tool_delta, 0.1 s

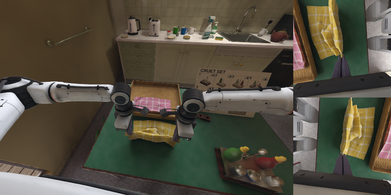R 142 486 194, -1 100 -6, 14 7 99, 2. L -88 488 227, -1 100 -6, -15 -6 -99, 2. Base. Head 9 46. Camera 594, 0 72 70, 100 0 0

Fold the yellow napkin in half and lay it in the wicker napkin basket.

R500475526505500500502 L500525525494500500502 B500500500 E500500
